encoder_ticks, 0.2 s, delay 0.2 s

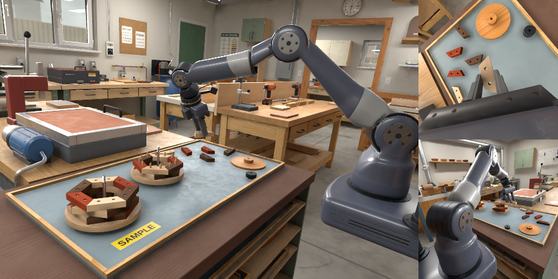R joints -21 60 44 -24 88 -49, 630 119 1036, -4 -45 -89, -96 27 -9, 27. Torso joints 585. Base. Camera -12 900 1286, 59 -76 -27, -78 -63 7
1813,2731,2551,1777,3055,1487,27,585,0,0,2048

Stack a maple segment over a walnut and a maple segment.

1794,2733,2548,1791,3085,1531,0,585,0,0,2048
